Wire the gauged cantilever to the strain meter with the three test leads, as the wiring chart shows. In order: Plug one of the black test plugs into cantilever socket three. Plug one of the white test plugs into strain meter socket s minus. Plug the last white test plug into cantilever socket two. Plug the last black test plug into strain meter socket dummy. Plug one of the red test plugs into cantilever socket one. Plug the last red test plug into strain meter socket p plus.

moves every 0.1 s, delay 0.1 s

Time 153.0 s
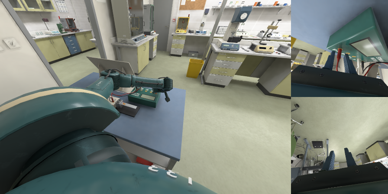C540 R656560226563578501497500600032e607506152 L524610399483572568403499477029e462554346 E546540

L504472474
L497471467499500500500
L488474461e484489500
L480482457499499500500e480491499
L476489456e479493498
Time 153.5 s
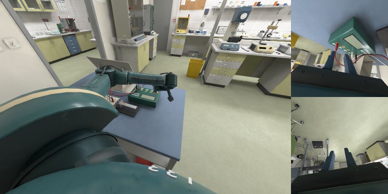C540 R656560226563578501497500600032e607506152 L524597384484572567403500477029e458550347 E546540

L476495460e481498497
L478498467
L482501475500500501500
L487501482501500501500
L492501489
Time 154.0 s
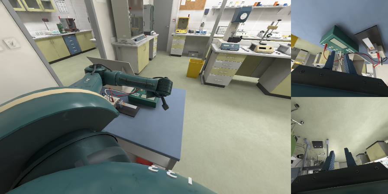C540 R656560226563578502497500600032e607506152 L512593365484572567403500477029e448549345 E546540

L496501494
L498501498
hold
L500500500
hold
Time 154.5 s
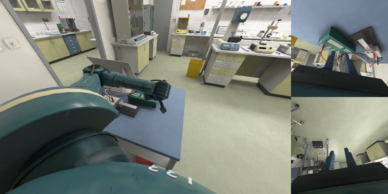C540 R656560226563578502497500600032e607506152 L510594362484572568403499477029e447549345 E546540

hold
hold
hold
hold
hold
